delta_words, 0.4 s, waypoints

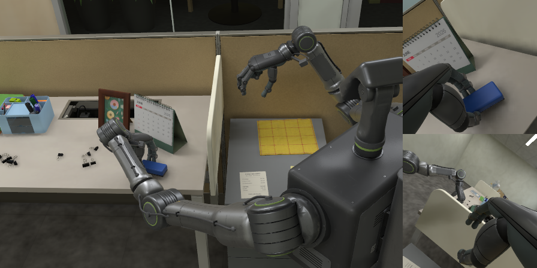R 125 915 1425, -30 95 -5, -95 -30 -8, 58, tips 18 18 148, 28 93 150, 8 94 149, -12 48 79, -25 47 71. L -273 1124 1306, 7 100 -4, -40 -1 -92, 40, tips 18 -25 148, 28 -83 149, 8 -82 149, -12 -50 67, -26 -50 61. Camera 1307, -4 61 79, 100 7 0

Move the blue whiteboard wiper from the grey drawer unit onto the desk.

R right 0 tipleft 1 open 1t500500500i500500500m500499500r500500500l500501500 L down 7 tipaway 0 close 14t502489499i499505499m500505499r500500500l500500500
